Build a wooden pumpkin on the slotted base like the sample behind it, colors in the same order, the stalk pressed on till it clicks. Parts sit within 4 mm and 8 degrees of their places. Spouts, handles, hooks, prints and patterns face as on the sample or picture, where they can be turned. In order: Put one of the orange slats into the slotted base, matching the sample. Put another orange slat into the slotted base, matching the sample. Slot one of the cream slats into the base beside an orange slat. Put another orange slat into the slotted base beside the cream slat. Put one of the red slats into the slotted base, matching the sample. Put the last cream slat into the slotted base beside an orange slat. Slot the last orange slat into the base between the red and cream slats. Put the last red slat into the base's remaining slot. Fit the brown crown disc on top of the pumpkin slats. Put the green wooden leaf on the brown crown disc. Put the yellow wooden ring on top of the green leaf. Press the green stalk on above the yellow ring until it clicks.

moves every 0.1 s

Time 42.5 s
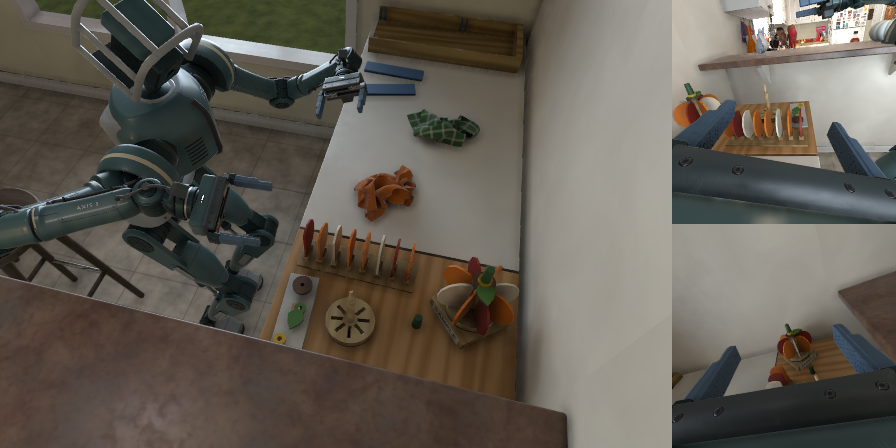C554 R463679379599508489488515402110e336677366 L498718494485506401407532516110e449761567

hold
R500498500 L500498500
R500493500e500492500 L500492500e500493500
R500485500e500485499 L500485500e499485500
R500478500e500479500 L500478500e500478500
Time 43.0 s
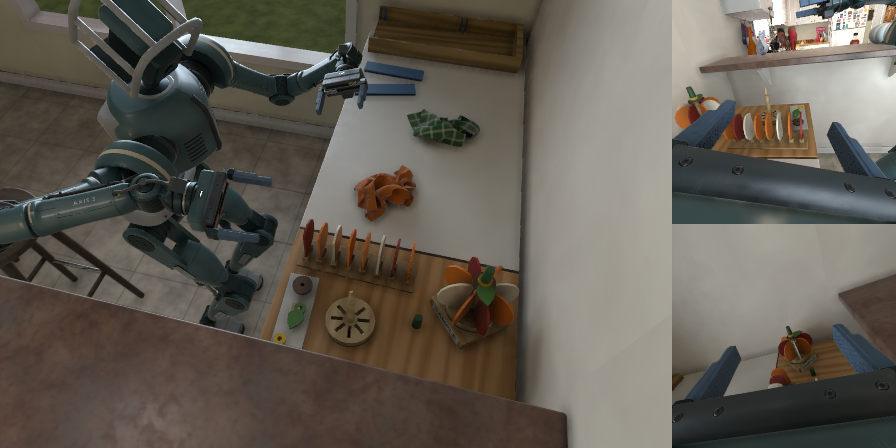C554 R463674379599508489488515402110e336674366 L498713494485506401407532516110e450757567

R500474500e499474503 L500474500e502477500
R500474500e499474504 L500474500e502477500
R500477500e499477502 L500478500e500478500
R500480500e500480499 L500480500e499479500
R500479500e500479499 L500479500e499479500
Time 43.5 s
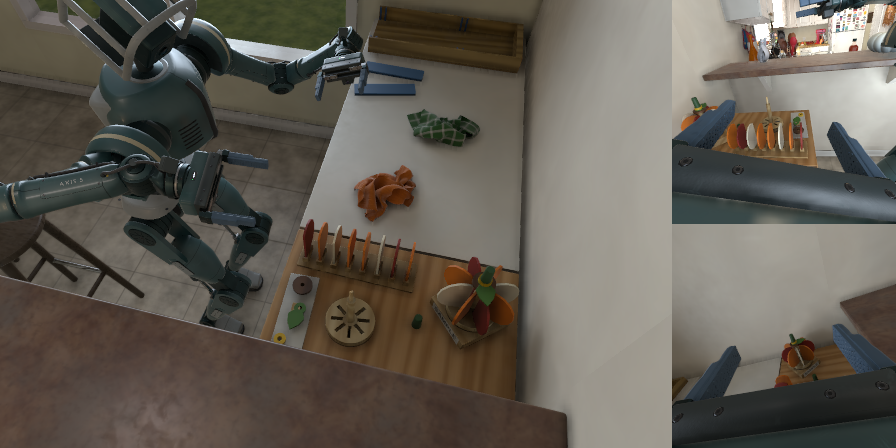C554 R463662380599508489488515402110e336661367 L498701494485506401407532516110e450745567

R500478500e500479500 L500478500e500478500
R500479500e500479500 L500479500e500479500
R500480500e500480500 L500479500e500479500
R500480500e500480500 L500480500e500479500
R500482500e500483498 L500483500e498481500
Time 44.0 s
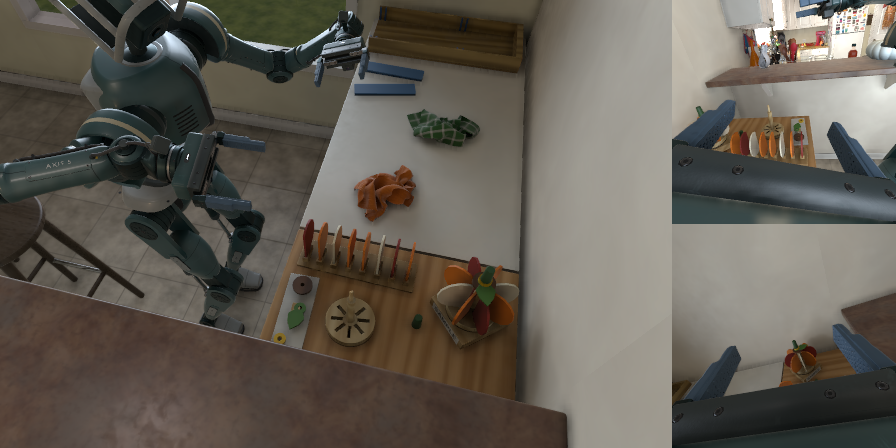C554 R463650380599508489488515402110e336650367 L498690494485506401407532516110e450734567

R500489500e501489495 L500489500e496485500
R500496500
hold
hold
hold
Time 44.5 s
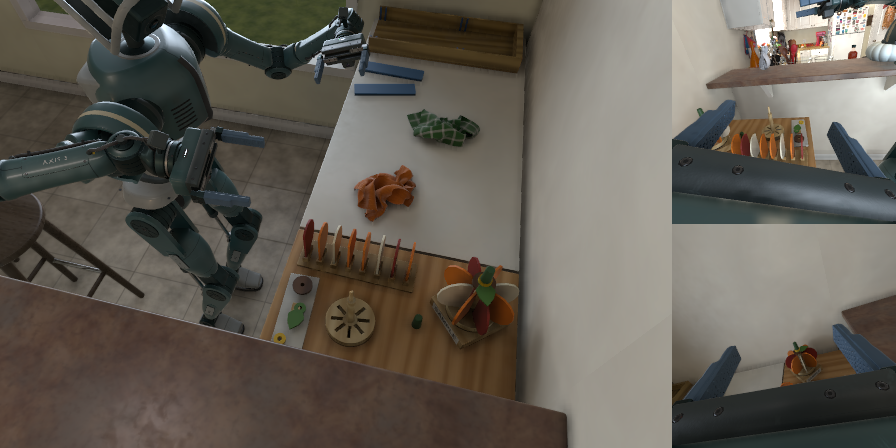C554 R463649380599508489488515402110e336647366 L498688494485506401407532516110e449730567

hold
B500500498
B501500492
B503501482
B505502470
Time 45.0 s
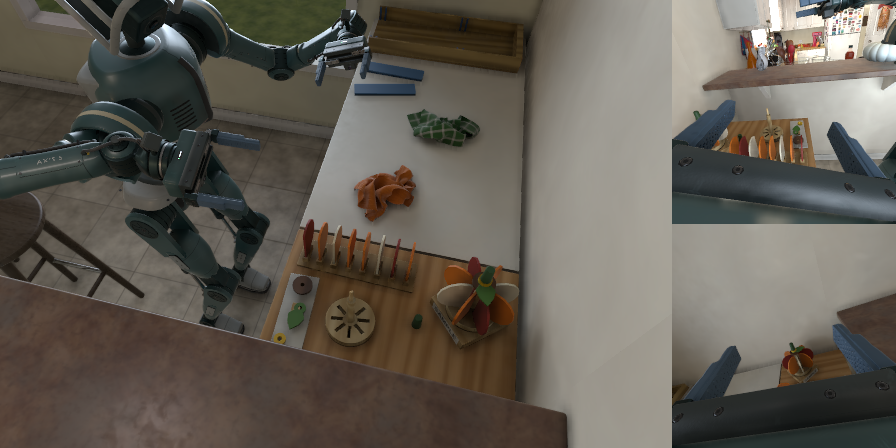C554 R460649377599508485484515402110e334647367 L499688490482506402407532519110e452730565

B506502458
B507502449
B509502440
B510502433
B511503427
